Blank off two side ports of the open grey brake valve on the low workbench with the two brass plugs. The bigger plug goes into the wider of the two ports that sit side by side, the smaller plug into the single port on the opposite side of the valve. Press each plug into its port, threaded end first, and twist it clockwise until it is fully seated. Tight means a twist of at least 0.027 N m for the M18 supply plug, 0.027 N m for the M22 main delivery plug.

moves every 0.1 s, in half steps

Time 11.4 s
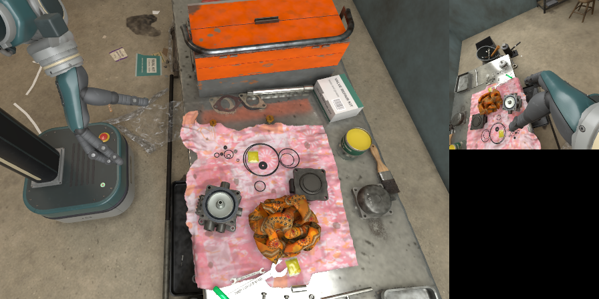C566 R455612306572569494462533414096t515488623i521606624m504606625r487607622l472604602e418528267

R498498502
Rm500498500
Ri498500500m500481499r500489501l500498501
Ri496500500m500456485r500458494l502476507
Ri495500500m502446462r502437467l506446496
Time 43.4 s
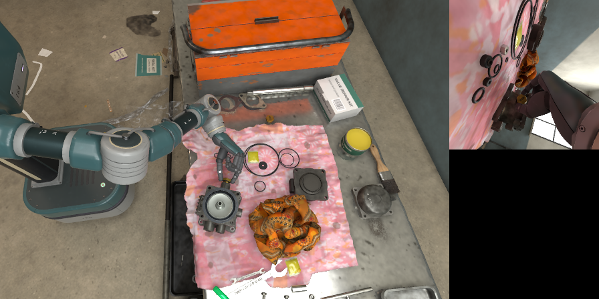C566 R502701314482541410598500480012t516528625i515565627m507545571r490541564l479540558e445636305

R498498500t497496499i502503499
Rt490499500i508500500
Rt485504500i513496500
Rt486508500i513493500
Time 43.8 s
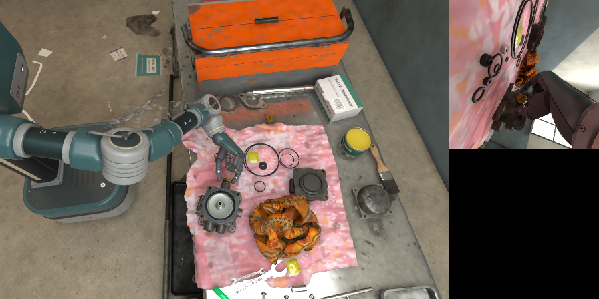C566 R502701314482541410598500480015t506525625i524566626m507545571r490541564l479540558e445636305

Rt493509500i507492500
Rt501509500i500492499
Rt507510499i495491498
Rt508509499i495491498
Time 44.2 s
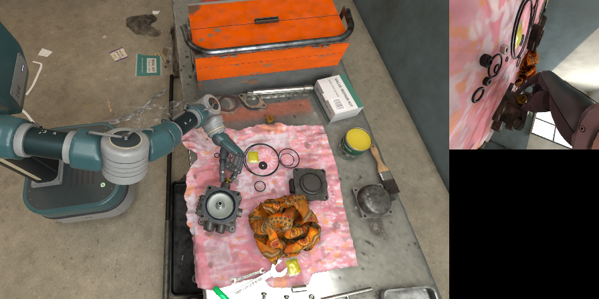C566 R502701314482541410598500480002t500535625i529558626m507545571r490541564l479540558e445636305

Rt508505500i495494499
Rt508504500i495494498
Rt510504499i495494497
Rt510505499i494494497
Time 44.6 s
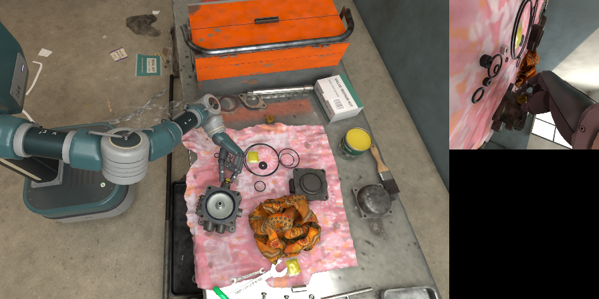C566 R502701314482541410598500480004t503533625i526559627m507545571r490541564l479540558e445636305

Rt511506498i494494497
Rt510507498i493494497
Rt510508498i495493498
Rt508508498i496492498
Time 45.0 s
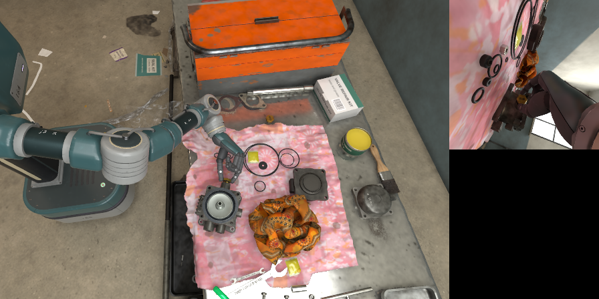C566 R502701314482541410598500480009t511530625i519563626m507545571r490541564l479540558e445636305

Rt507509498
Rt503497500i499501500
Rt501495500i499504500
Rt498495500i500503500
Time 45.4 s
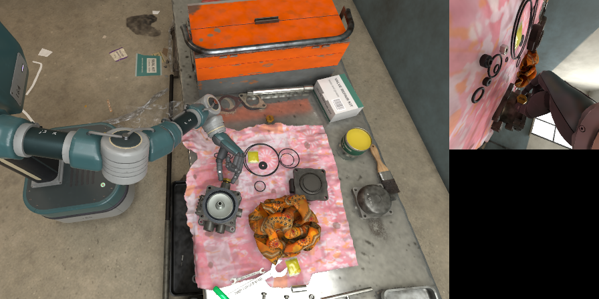C566 R502701314482541410598500480012t517528625i515565627m507545571r490541564l479540558e445636305

Rt492498499i506501499
Rt486502500i512497500
Rt485506500i514494500
Rt491508500i510492500
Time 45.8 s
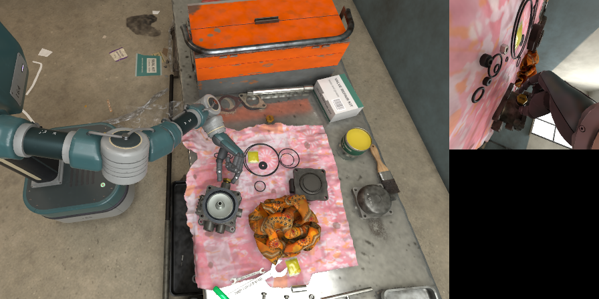C566 R502701314482541410598500480013t503527625i527565627m507545571r490541564l479540558e445636305

Rt498509499i502492499
Rt505509499i496491498
Rt507509499i494491498
Rt508505500i495493498
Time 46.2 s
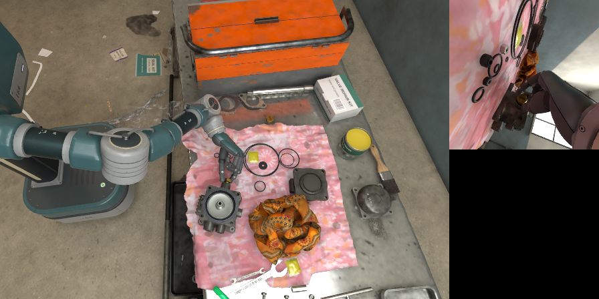C566 R502701314482541410598500480002t501535625i528558626m507545571r490541564l479540558e445636305

Rt508505500i496494498
Rt509505500i496494498
Rt510505499i495495498
Rt510505498i493495497
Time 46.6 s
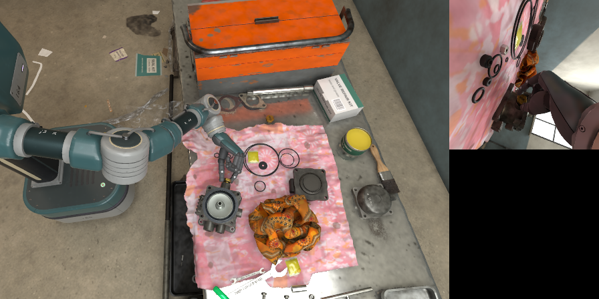C566 R502701314482541410598500480006t505532625i526560627m507545571r490541564l479540558e445636305

Rt510506498i493494497
Rt510507498i494493498
Rt509508498i496492498
hold
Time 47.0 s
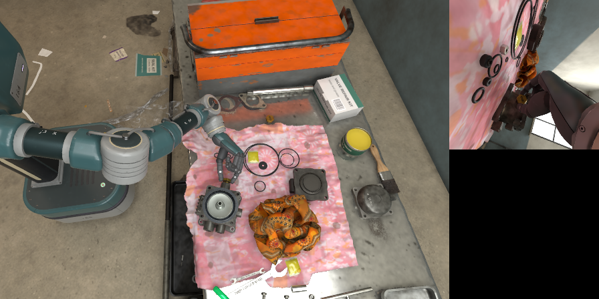C566 R502701314482541410598500480010t513529625i517564627m507545571r490541564l479540558e445636305

Rt502499500i498500500
R498500500t501496500i499503500
Rt500495499i499504499
Rt496497499i504502499
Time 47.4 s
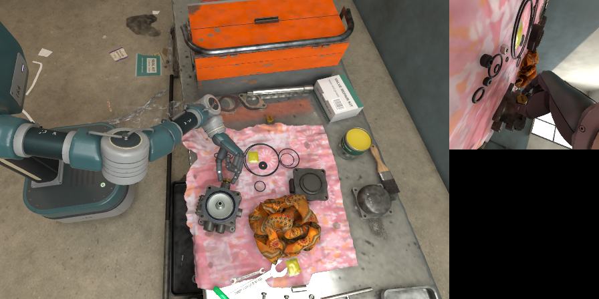C566 R502701314482541410598500480015t516526625i515566626m507545571r490541564l479540558e445636305

Rt489500500i510499500
Rt485505500i514495500
Rt487508500i512493500
Rt495508500i505492500
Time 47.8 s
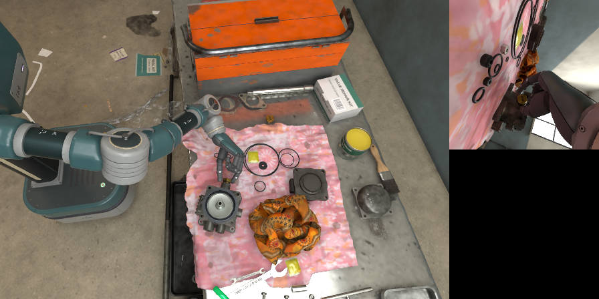C566 R502701314482541410598500480010t500529625i529563626m507545571r490541564l479540558e445636305

Rt502509500i498492499
Rt507510499i494491498
Rt508506500
Rt509505500
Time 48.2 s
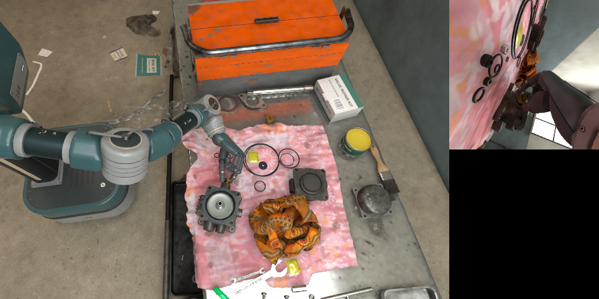C566 R502701314482541410598500480003t501534625i528558626m507545571r490541564l479540558e445636305

Ri496494498
Rt509505499i495495498
Rt510506498i494495497
Rt510506498i493495497
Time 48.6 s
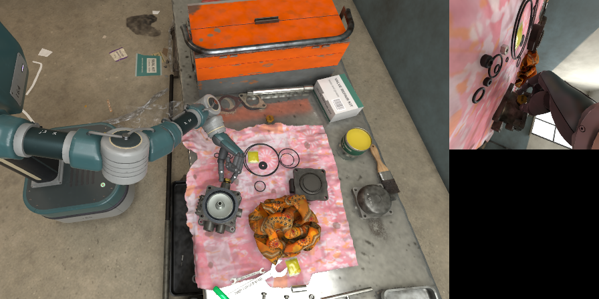C566 R502701314482541410598500480007t506531625i524561626m507545571r490541564l479540558e445636305

Rt510507498i493494498
Rt509508498i494493498
Rt508509498
Rt504500500i499500500
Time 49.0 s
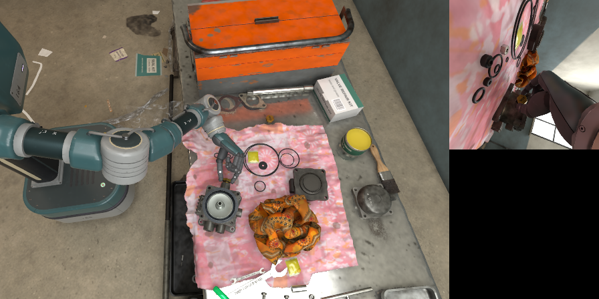C566 R502701314482541410598500480010t514529625i515564626m507545571r490541564l479540558e445636305

Rt502497499i499502500
Rt501495499i499504500
Rt498496500i501503500
Rt491499500i507501500
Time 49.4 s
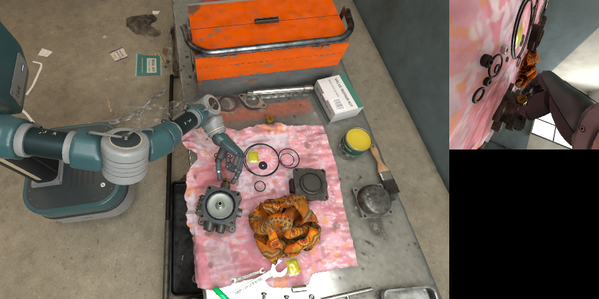C566 R502701314482541410598500480016t516525625i515567626m507545571r490541564l479540558e445636305

R498498500t486504500i513497500
Rt485508500i514493500
Rt491508500i508492499
Rt500509500i501492499
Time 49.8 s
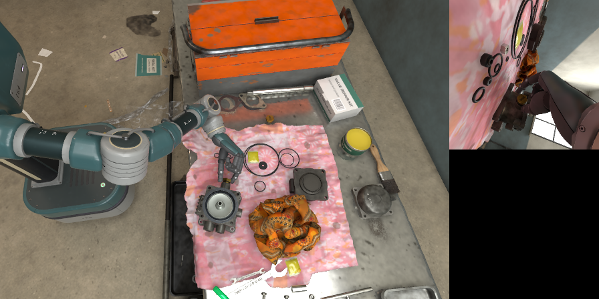C566 R502701313482541410598500480008t499530625i530561626m507545571r490541564l479540558e445636305

Rt507509499i496491498
Rt508509499i495491498
Rt508505500i495494499
Rt508505500i495495498
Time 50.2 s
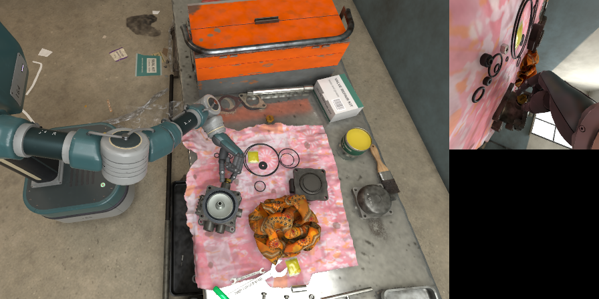C566 R502701314482541410598500480002t501534625i528558626m507545571r490541564l479540558e445636305

Rt509505499i495495497
Rt510505498i495495497
Rt510506498i494494498
Rt510506498i493494498
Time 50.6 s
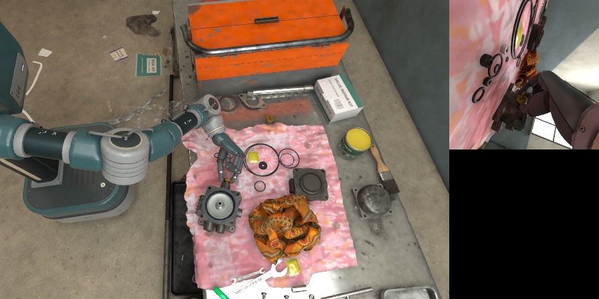C566 R502701314482541410598500480007t506531625i524561626m507545571r490541564l479540558e445636305

Rt510507498i494493498
Rt509508498i496492498
hold
Rt502498500i498501500
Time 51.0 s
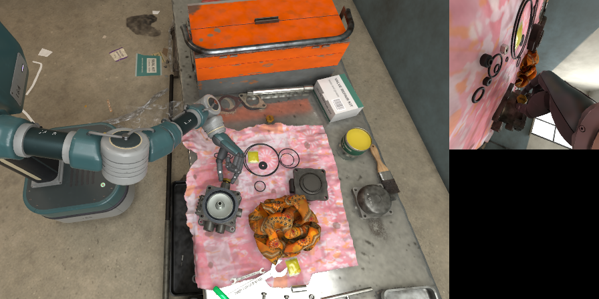C566 R502701314482541410598500480010t515529625i516564627m507545571r490541564l479540558e445636305

Rt502495500i499504500
Rt500495499i499504499
Rt495497499i505502499
Rt487502500i511498500
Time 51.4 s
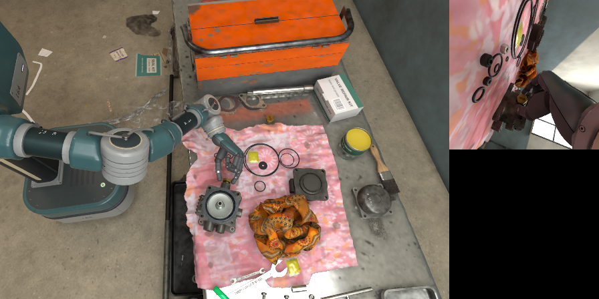C566 R502701313482541410598500480016t516525625i515567626m507545571r490541564l479540558e445636305

Rt484506500i514494500
Rt488508500i510492500
Rt497508500i504492499
Rt504509500i498492499
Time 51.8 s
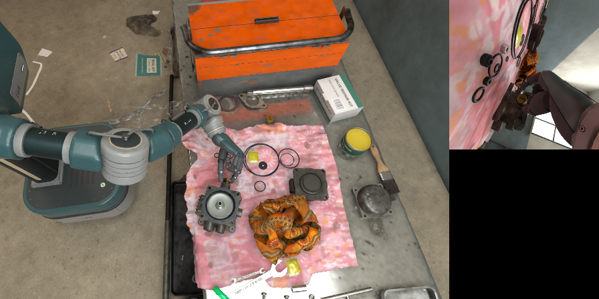C566 R502701313482541410598500480005t499532625i530559626m507545571r490541564l479540558e445636305

Rt508510499i495491498
Rt508506500i495494499
Rt508505500
Rt508505500i495495498
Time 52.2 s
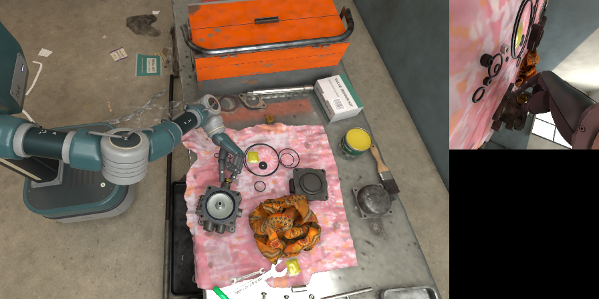C566 R502701314482541410598500480003t502533625i528558627m507545571r490541564l479540558e445636305

Rt509505499i494495497
Rt510505498i494495497
Rt511506498i494494498
Rt510507498i494493498
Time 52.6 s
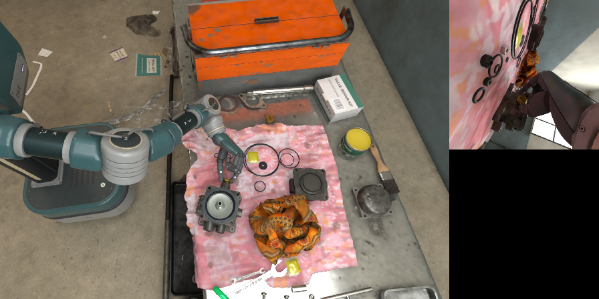C566 R502701314482541410598500480008t507530625i522562626m507545571r490541564l479540558e445636305

Rt509508498i495492498
Rt507509498
Rt503500500i498500500
Rt502496499i499503499
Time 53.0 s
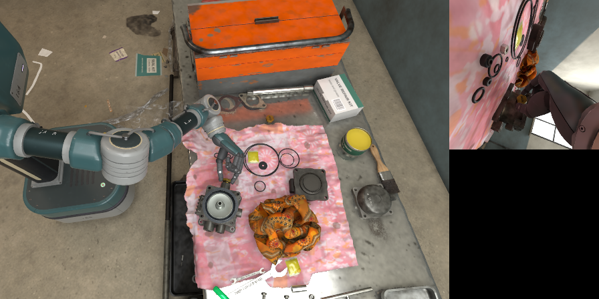C566 R502701314482541410598500480011t516529625i515564627m507545571r490541564l479540558e445636305

R498500500t501495499i499504499
Rt497496500i502503500
Rt490500500i509500500
Rt485505500i514495500
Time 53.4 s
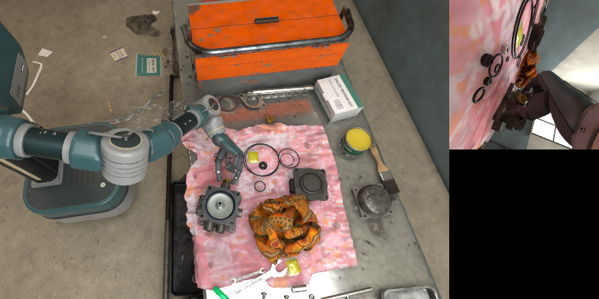C566 R502701313482541410598500480017t514524625i516568626m507545571r490541564l479540558e445636305

Rt486508500i513492500
R498498500t493508500i506492500
Rt501509500i499492499
Rt507509500i495491498
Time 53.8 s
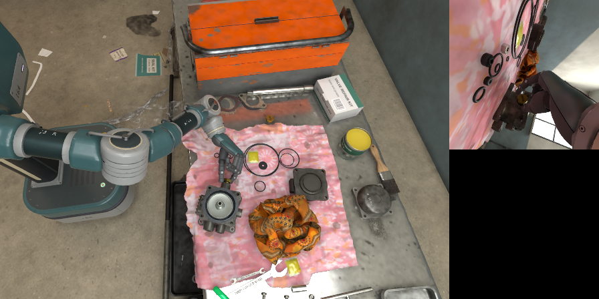C566 R502701313482541410598500480003t499533625i530558626m507545571r490541564l479540558e445636305

Rt508509499i495492498
Rt508506499i496494498
Rt508505500i496494498
Rt508505499i495495497
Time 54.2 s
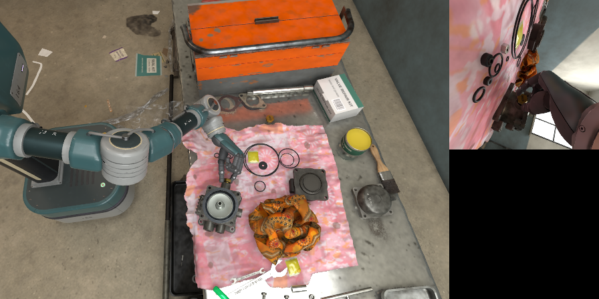C566 R502701313482541410598500480004t502533625i528558626m507545571r490541564l479540558e445636305

Rt509506499
Rt509506499i495495498
Rt509507498i495494498
Rt508507498i495494498
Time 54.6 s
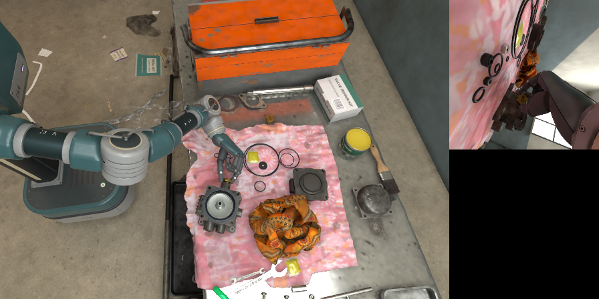C566 R502701313482541410598500480008t507530625i523562626m507545571r490541564l479540558e445636305

Rt508508498i496493498
hold
Rt500498500i499502500
Rt499495499i501504499
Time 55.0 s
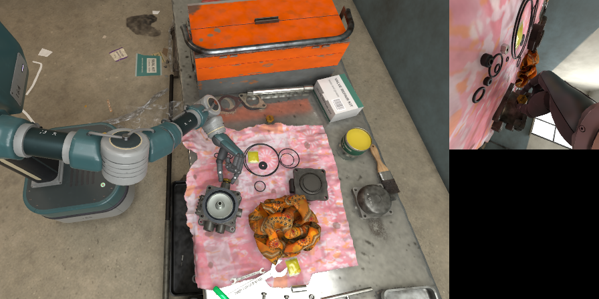C566 R502701313482541410598500480010t512529625i519564627m507545571r490541564l479540558e445636305

Rt497496499i502503499
Rt494499500i505500500
Rt491503500i509497500
Rt490506500i510494500
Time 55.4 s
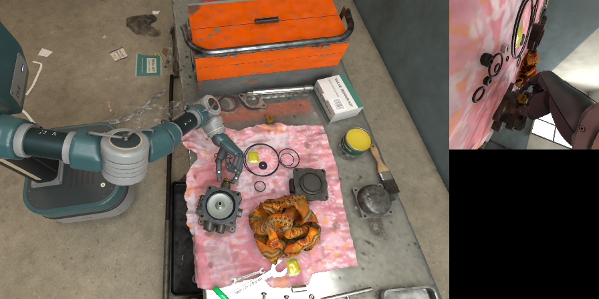C566 R502701313482541410598500480014t505526625i525566626m507545571r490541564l479540558e445636305

Rt493507500i506494500
Rt499507500i500493499
Rt506509500i496492499
Rt508509499i494491498
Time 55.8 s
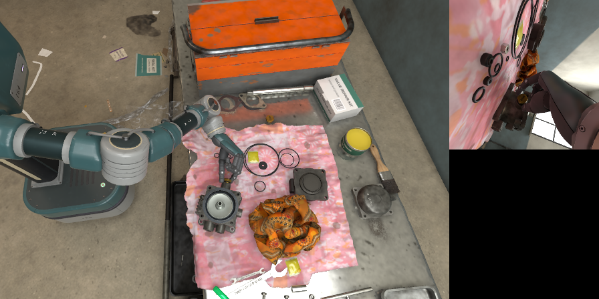C566 R502701313482541410598500480003t500533625i530558626m507545571r490541564l479540558e445636305

Rt508506500i495493499
Ri496494498
Rt504503500
hold
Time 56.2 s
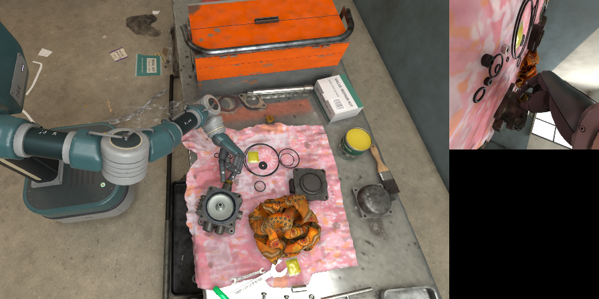C566 R502702314482541410598500480000t507537625i526554625m507545571r490541564l479540558e445636305

hold
Rt503502499i499499499
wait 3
Rt499503499
Rt495498500i501502501
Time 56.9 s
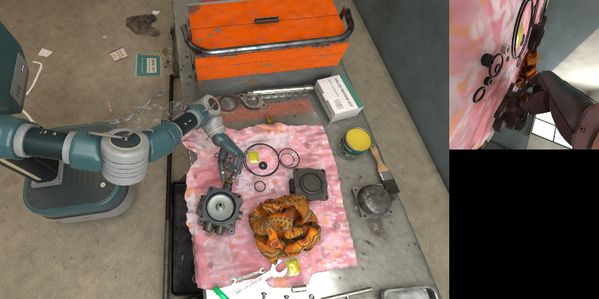C566 R502702313482541410598500480000t508537625i526555625m507545571r490541564l479540558e445636305

Rt492494500i504506501
Rt494493500i504507501
Rt500492500i499508501
Rt507493500i493507500
